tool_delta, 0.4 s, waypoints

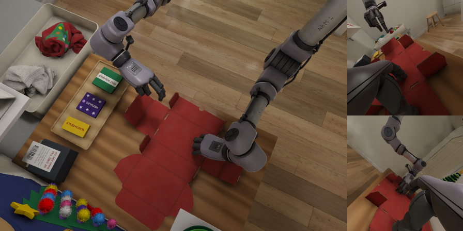R -105 754 361, 18 93 -31, 79 -32 -51, 78, tips 15 3 124, 25 95 125, 5 96 125, -11 40 66, -27 38 60. L 109 873 184, -1 100 -1, 86 0 -50, 73, tips 15 -3 125, 25 -91 126, 5 -92 125, -15 -94 122, -38 -93 108. Base. Camera 890, -3 94 34, 100 3 0

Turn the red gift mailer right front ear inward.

R540514499501481498468t500518500i498483500m500482500r500500499l500500500 L505502511500501500503t500501500i500499500m500499501r500500500l500500500 B500500500
